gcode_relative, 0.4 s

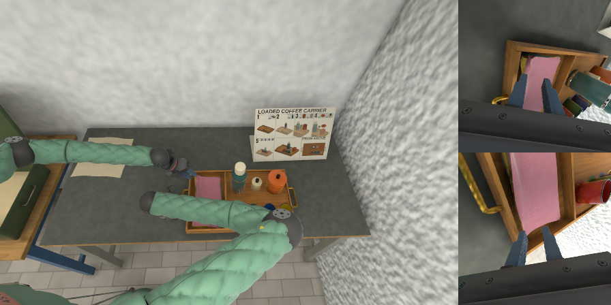R 547 -241 901, 16 -58 -80, 20 -77 60, 26. L 748 -190 901, 16 -59 -79, 20 -77 61, 26. Base. Camera 233 -463 1902, 57 10 -82, 22 -98 3

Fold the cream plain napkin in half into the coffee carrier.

T1 G91 G1 X-6.3 Y23.4 Z44.2 A10.1 B2.7 C0.3 S40.2
T2 G91 G1 X-7.3 Y23.4 Z43.5 A10.4 B2.4 C0.3 S40.1
